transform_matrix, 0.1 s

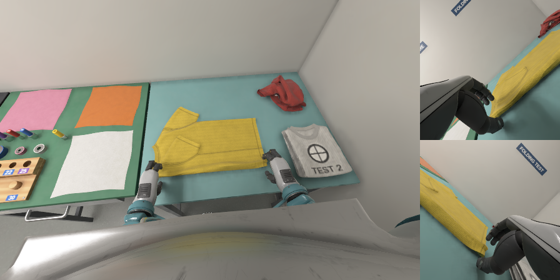R 309 -234 33, 50 0 -87, 87 0 50, 41, tips 15 19 124, 21 75 125, 4 74 125. L 311 152 31, 50 -1 -87, -87 0 -50, 41, tips 15 -19 124, 21 -75 125, 4 -75 125. Base. Head -6 60. Camera 124 -7 578, 50 -5 -87, -10 -99 0
right matrix: 0.002 0.866 0.500 0.309 1.000 -0.004 0.003 -0.234 0.005 0.500 -0.866 0.033; gripper: 0.041; thumb: 0.015 0.019 0.124; index: 0.021 0.075 0.125; middle: 0.004 0.074 0.125
left matrix: -0.003 -0.867 0.499 0.311 -1.000 0.000 -0.007 0.152 0.006 -0.499 -0.867 0.031; gripper: 0.041; thumb: 0.015 -0.019 0.124; index: 0.021 -0.075 0.125; middle: 0.004 -0.075 0.125
base: 0.000 0.000 0.000
head: -0.105 1.049

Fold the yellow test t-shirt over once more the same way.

right matrix: 0.011 0.875 0.485 0.291 1.000 -0.013 0.001 -0.233 0.007 0.485 -0.875 0.042; gripper: 0.040; middle: 0.004 0.075 0.125
left matrix: -0.003 -0.875 0.483 0.292 -1.000 0.001 -0.005 0.154 0.004 -0.483 -0.875 0.042; gripper: 0.040
